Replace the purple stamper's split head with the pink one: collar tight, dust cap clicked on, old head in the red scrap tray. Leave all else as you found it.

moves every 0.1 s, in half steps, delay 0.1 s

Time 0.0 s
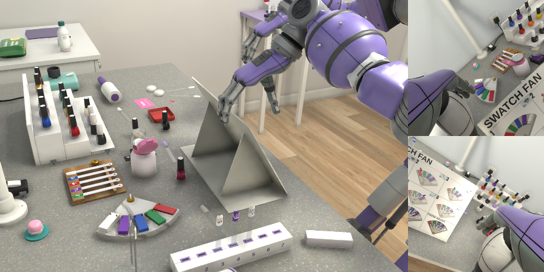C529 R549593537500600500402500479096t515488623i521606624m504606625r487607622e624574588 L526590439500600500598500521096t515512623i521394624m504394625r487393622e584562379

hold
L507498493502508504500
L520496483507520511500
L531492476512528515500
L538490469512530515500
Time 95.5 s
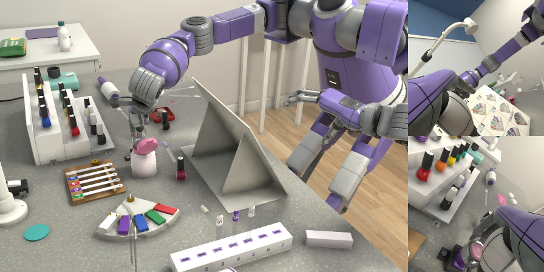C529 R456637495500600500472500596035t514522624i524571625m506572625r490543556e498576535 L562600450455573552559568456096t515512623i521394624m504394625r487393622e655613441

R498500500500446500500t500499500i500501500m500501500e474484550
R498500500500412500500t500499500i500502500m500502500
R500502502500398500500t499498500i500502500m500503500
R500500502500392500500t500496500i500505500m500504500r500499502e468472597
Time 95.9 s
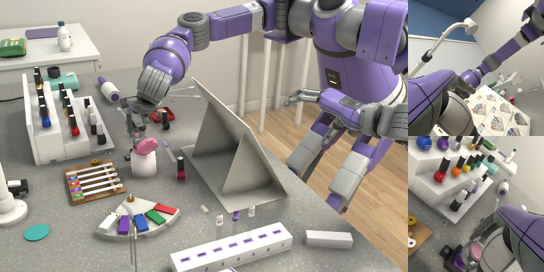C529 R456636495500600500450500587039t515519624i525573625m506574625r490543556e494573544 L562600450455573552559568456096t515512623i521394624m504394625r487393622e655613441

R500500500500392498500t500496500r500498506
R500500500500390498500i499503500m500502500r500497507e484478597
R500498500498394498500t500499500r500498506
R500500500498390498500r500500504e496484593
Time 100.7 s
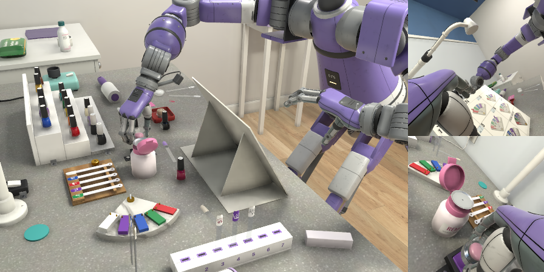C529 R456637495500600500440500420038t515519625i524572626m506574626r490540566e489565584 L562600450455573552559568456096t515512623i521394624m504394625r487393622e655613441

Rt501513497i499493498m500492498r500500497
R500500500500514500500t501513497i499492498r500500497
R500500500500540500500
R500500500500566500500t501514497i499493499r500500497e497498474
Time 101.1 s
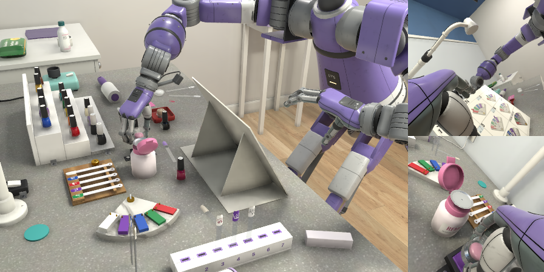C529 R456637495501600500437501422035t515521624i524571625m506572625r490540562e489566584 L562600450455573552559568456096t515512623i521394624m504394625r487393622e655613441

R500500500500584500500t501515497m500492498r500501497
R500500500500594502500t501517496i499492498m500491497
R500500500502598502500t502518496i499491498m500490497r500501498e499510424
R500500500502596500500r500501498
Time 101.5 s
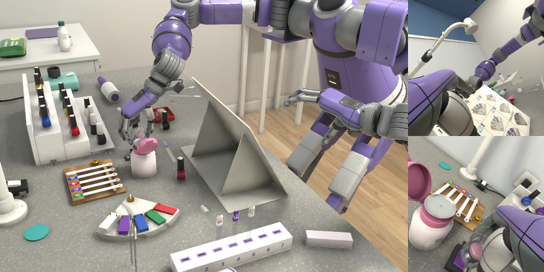C529 R456637495501600499405500470035t514522624i524571625m506572625r490541559e488567575 L562600450455573552559568456096t515512623i521394624m504394625r487393622e655613441

R500500500502596500500e508510416
R500500500502596500500r500501499
R500500500502598502500
R500500500502598500500e525520410
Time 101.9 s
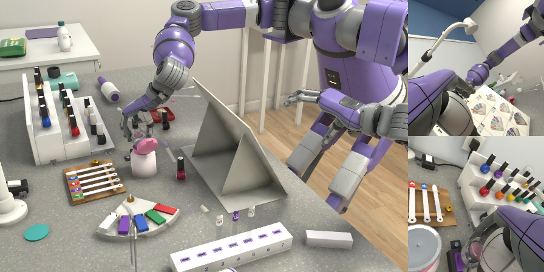C529 R456637495501600499408501539034t514521624i524571625m506571625r490542557e489569558 L562601450455573552559568456096t515512623i521394624m504394625r487393622e655613441

R500500500502598500500
R502500500502588500500
R502500500502570500500
R500500500500542502500t501509498i499496499m500495499
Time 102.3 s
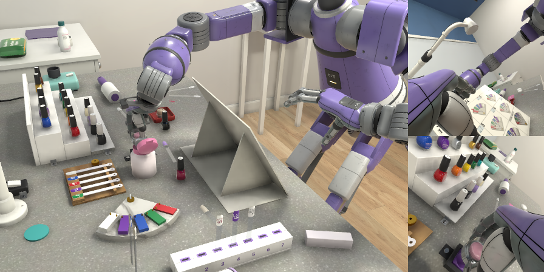C529 R456637495501600500457500590034t514521624i524571625m506571625r490542556e496574540 L562600450455573552559568456096t515512623i521394624m504394625r487393622e655613441

R500500500500516502500t499500500i500499500m500499500
R500500500500476500500t500499500i500501500m500501500
R500500500500434500500t500499500i500502500m500502500e467480561
R498500502500406500500t500499500i500502500m500502500
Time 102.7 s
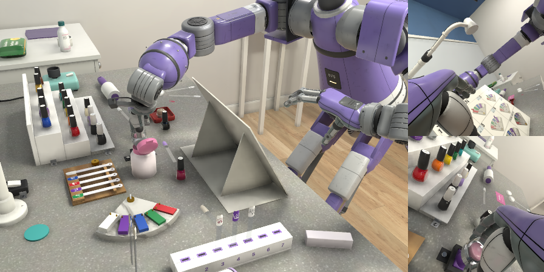C529 R456637495500600500468500595037t514520624i525572625m506572626r490542556e497575536 L562600450455573552559568456096t515512623i521394624m504394625r487393622e655613441

R500500502500396500500t500498500i500503500m500503500
R500500500500394500500t500495500i500505500m500505500r500499503e471474594
R500500500500392498500t500497500r500499505
R500500500500392498500i499503500r500499505e486480598
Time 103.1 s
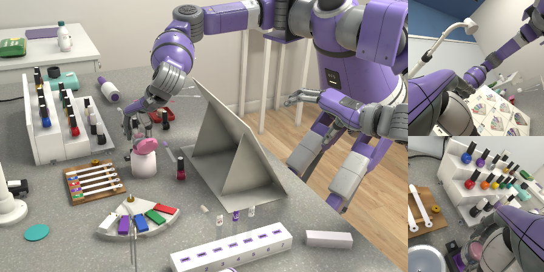C529 R456637495500600501412499547044t514517624i525575625m506576626r490542557e490570555 L562601450455573552559568457096t515512623i521394624m504394625r487393622e655613441

R500498500498392498500r500499506
R500500500498390498500t501500500e499488591
R498500502498390498500
R498498500498400500500t501505500i500496500m500495500r500500502
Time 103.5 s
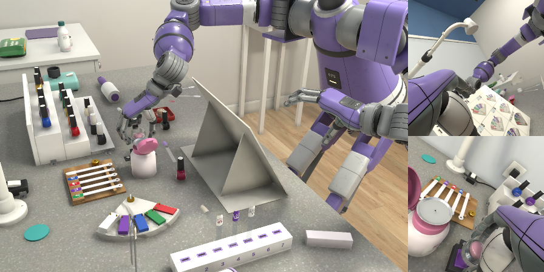C529 R456637495501600501405501468048t514515624i524578625m506579626r490540564e488567575 L562600450455573552559568457096t515512623i521394624m504394625r487393622e655613442

R496500500498426500500t500505500i500495500m500494500e502494532
R496498499498454500500t500505500m500494500
R496498499498478498500t500504500i500496500m500500499
R498496500t500501500i500496500
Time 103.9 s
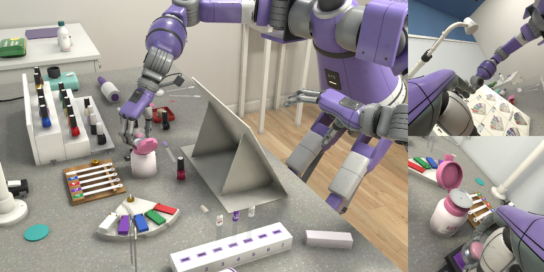C529 R456637495500600501438501421039t515520625i524574625m506574626r490540566e489565583 L562601450455573552559568456096t515512623i521394624m504394625r487393622e655613441

Ri500501500m500499500
Rt500506499i500498500m500495500r500500499
R500500500500506500500t501513498i499495499m500492499r500500497
R500500500500528500500t501518496i499491498m500491497
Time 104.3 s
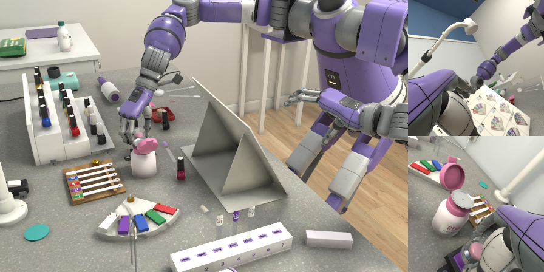C529 R456637495501600500441501420038t515520625i524574625m506573626r490540566e489565584 L562600450455573552559568456096t515512623i521394624m504394625r487393622e655613441

R500500500500552500500r500500497
R500502500500576500500t501515497m499491498r500500497e496502466
R500500498500590502500t501515497m499491498
R500500498500596502500t502517496i499491499m499490498r500500497
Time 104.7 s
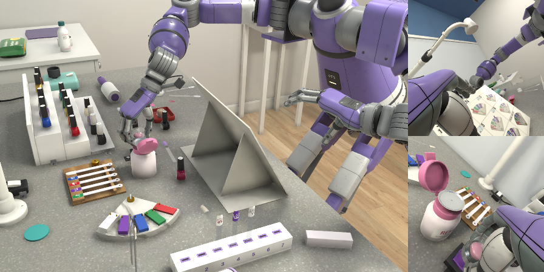C529 R456637495501600500416501445035t515522624i524572625m506572625r490540562e488566580 L562600450455573552559568456096t515512623i521394624m504394625r487393622e655613441

R500500500502596500500m500490497r500501497e500508423
R500500500502594500500
R500502500502596500500i499492498r500501497e511512410
R500502500502598500500
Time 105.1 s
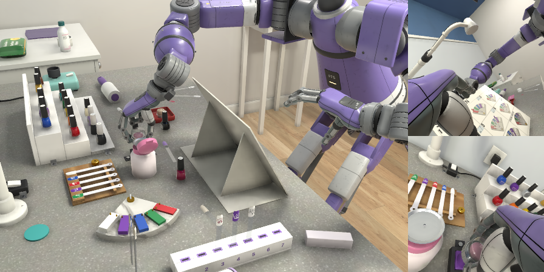C529 R456637495501600499401501513035t515522624i524572626m506572626r490541559e488568565 L562600450455573552559568456096t515512623i521394624m504394625r487393622e655613441

R500502500502598500500
R502502500502596500500t502518496r500501499
R502500500502592502500e532518415
R502500500502578502500
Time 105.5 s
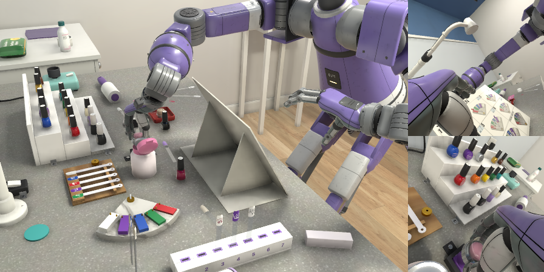C529 R456637495501600499435501576035t515521624i524571625m506572626r490542556e493573547 L562600450455573552559568456096t515512623i521394624m504394625r487393622e655613441

R500500500500558500500t501514497i499494499m500493498
R500500500500528500500t500505499i500498499m500498499
R500500500500496500500t500499500i500501500m500501500
R498500500500454500500t500499500i500501500m500501500
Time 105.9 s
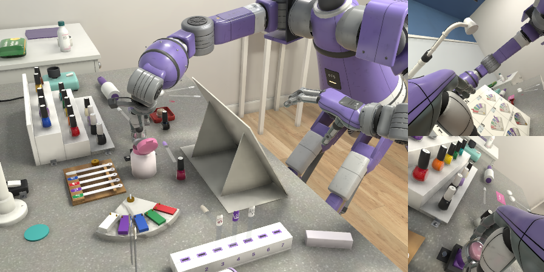C529 R456637495501600500473500596036t515521624i524572625m506572626r490543556e498575535 L562600450455573552559568456096t515512623i521394624m504394625r487393622e655613441

R498500500500420502500t500498500i500502500m500502500e465478573
R500500502500402502500t500498500i500502500m500502500
R500500502500396500500t500495500i500505500m500505500r500499502
R500500500500394498500t500496500r500499505e476474596
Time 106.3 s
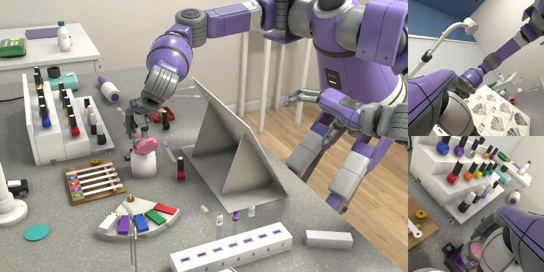C529 R456637495500600500436500577040t515519625i524574625m506574626r490543556e492572548 L562600450455573552559568456096t515512623i521394624m504394625r487393622e655613441

R500500500500392498500t500498500r500499505
R500500500500390498500r500499506e490482596
R500500500498390498500r500499505
R500498500498394498500r500499504e500486583
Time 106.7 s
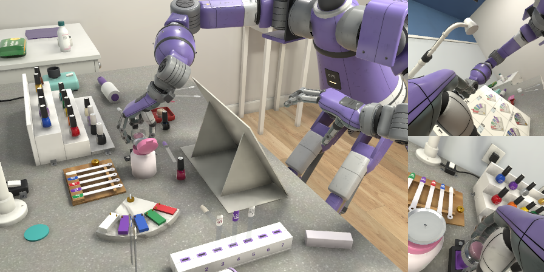C529 R456637495500600501400500496048t515515625i524578625m506578626r490541562e488567568 L562600450455573552559568457096t515512623i521394624m504394625r487393622e655613441

R500500502498396500500t500502500i500499500m500498500
R498498500498412500500t500505500i500495500m500494500r500500501
R496498500498440498500t500505500
R496498499498466498500t500505500i500495500m500494500
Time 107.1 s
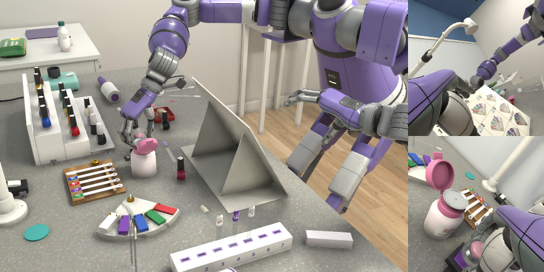C529 R457637495500600501425501434046t515516625i524578625m506577626r490540566e489565582 L562600450455573552559568456096t515512623i521394624m504394625r487393622e655613441

Rt500504500i500496500m500500499
Rt500499500i500496500
Rt500506499i500498500m500496499
R500500500500502500500t500512498i499496499m500493499r500500497
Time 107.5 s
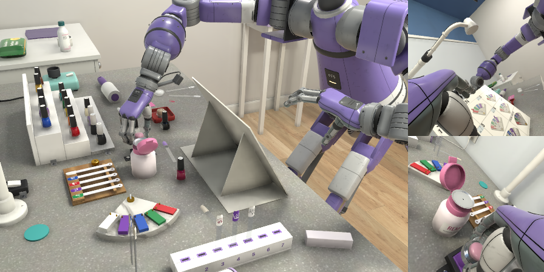C529 R456637495500600500441500420038t515520625i524572625m506574625r490540566e489565584 L562600450455573552559568456096t515512623i521394624m504394625r487393622e655613441

R500502500500522500500t500509498i499498499m500495499
R500500500500548500500t500509498i499497499m500495499r500500497e498498484
R500500500500572500500t501510498i500495499m500494498r500500497
R500500500500588500500t501512498i500494499m500493498
